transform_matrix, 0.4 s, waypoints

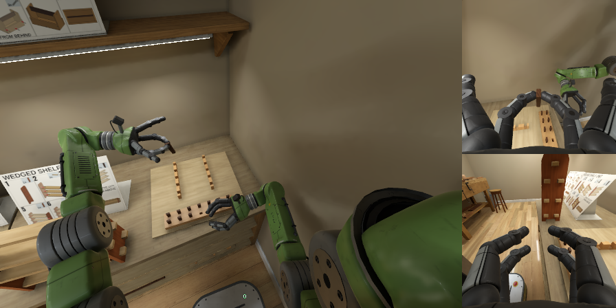R 381 -39 985, 0 97 -26, 100 0 0, 30, tips 18 -23 146, 18 23 146, -18 23 146, -18 -23 146. L 587 54 1240, -14 -98 -17, -99 14 0, 126, tips 18 102 129, 18 -101 130, -18 -10 146, -18 10 146. Base. Head -18 48. Camera 109 -27 1651, 64 -21 -74, -31 -95 0
right matrix: 0.002 1.000 -0.001 0.381 0.256 0.000 0.967 -0.039 0.967 -0.003 -0.256 0.985; gripper: 0.030; thumb: 0.018 -0.023 0.146; index: 0.018 0.023 0.146; middle: -0.018 0.023 0.146; ring: -0.018 -0.023 0.146
left matrix: -0.022 -0.990 -0.139 0.587 -0.168 0.141 -0.976 0.054 0.986 0.002 -0.169 1.240; gripper: 0.126; thumb: 0.018 0.102 0.129; index: 0.018 -0.101 0.130; middle: -0.018 -0.010 0.146; ring: -0.018 0.010 0.146
base: 0.000 0.000 0.000
head: -0.315 0.836

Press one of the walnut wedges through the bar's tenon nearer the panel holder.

right matrix: 0.002 1.000 -0.001 0.381 0.258 0.000 0.966 -0.038 0.966 -0.003 -0.258 0.985; thumb: 0.018 -0.024 0.146; index: 0.018 0.022 0.146; middle: -0.018 0.022 0.146; ring: -0.018 -0.024 0.146
left matrix: -0.022 -0.990 -0.139 0.587 -0.166 0.140 -0.976 0.055 0.986 0.002 -0.167 1.240; middle: -0.018 0.003 0.140; ring: -0.018 -0.004 0.139
base: -0.004 0.036 0.007
